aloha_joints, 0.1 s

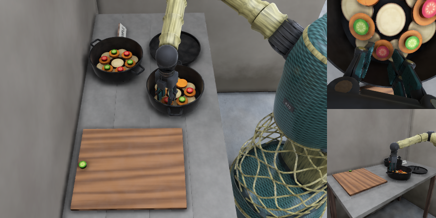R joints 128 64 48 127 -81 -76 22, 573 -312 874, 0 0 -100, -55 83 0, 40. Torso joints 539. Base. Camera 993 575 1993, -26 -57 -78, -91 42 0
[2.231, 1.121, 0.843, 2.221, -1.419, -1.318, 0.391, 0.36, 0.539, 0.000, 0.000, 0.000]

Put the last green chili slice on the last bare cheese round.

[2.271, 1.095, 0.872, 2.184, -1.349, -1.356, 0.399, 0.36, 0.538, 0.000, 0.000, 0.000]
